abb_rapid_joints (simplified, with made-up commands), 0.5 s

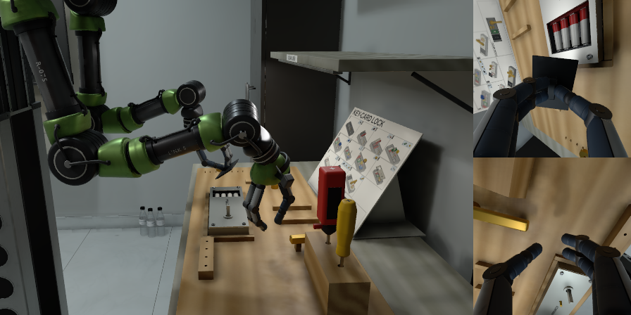R joints 8 6 103 21 -75 148, 554 -248 94, 0 0 -100, -91 -42 0, 28, tips 0 -23 145, 12 22 147, -12 22 146. L joints -16 -11 123 -4 -111 -3, 462 126 112, 64 -15 -76, -71 27 -65, 6, tips 0 11 144, 12 -12 146, -12 -12 146. Torso joints 719. Base. Camera 439 -1056 465, 5 96 -27, 100 -5 0
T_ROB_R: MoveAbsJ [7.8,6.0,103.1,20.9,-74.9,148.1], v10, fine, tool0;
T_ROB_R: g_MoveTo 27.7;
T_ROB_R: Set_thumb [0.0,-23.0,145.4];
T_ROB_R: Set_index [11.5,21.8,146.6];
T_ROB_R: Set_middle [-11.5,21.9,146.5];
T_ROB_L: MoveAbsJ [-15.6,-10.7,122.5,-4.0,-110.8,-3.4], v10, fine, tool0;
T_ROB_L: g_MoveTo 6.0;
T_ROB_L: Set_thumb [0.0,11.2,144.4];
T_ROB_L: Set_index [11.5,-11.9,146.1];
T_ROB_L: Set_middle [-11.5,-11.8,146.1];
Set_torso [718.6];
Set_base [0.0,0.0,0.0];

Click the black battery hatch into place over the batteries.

T_ROB_R: g_MoveTo 28.2;
T_ROB_R: Set_thumb [0.0,-22.9,145.6];
T_ROB_R: Set_index [11.5,22.7,146.7];
T_ROB_R: Set_middle [-11.5,22.3,146.6];
T_ROB_L: MoveAbsJ [-11.4,-5.1,117.2,33.0,-109.0,53.3], v300, fine, tool0;
T_ROB_L: g_MoveTo 0.0;
T_ROB_L: Set_thumb [0.0,-8.1,134.1];
T_ROB_L: Set_index [11.5,3.3,139.1];
T_ROB_L: Set_middle [-11.5,3.3,139.1];
Set_base [0.0,0.1,0.0];
